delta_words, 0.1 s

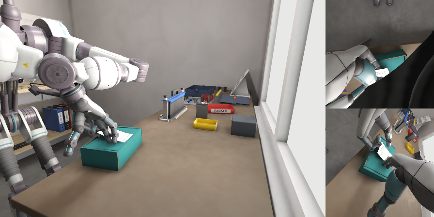R -223 267 532, 9 96 -26, 40 20 89, 119, tips 21 -29 142, 30 146 144, 6 146 144. L -228 253 684, 90 44 -2, 44 -88 16, 11, tips 21 -36 153, 23 -80 155, 9 -54 93. Base. Camera 364, 0 26 97, 100 0 0

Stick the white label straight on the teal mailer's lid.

R down 6 near 4 tipnear 2 tipleft 1t500500500i500491503m500500500 L right 1 down 1 near 1 tipaway 0 open 1t500500500i500500500m500500499 B500500500
